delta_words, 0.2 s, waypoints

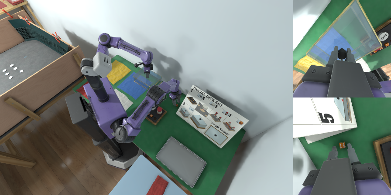R 210 1104 641, 18 95 -23, -79 0 -62, 34. L -33 958 834, -1 100 -1, -3 -1 -100, 27. Base. Camera 1146, -4 84 54, 100 4 0

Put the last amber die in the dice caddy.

R right 1 down 14 near 3 tipaway 0 L up 1 close 7 B500500500
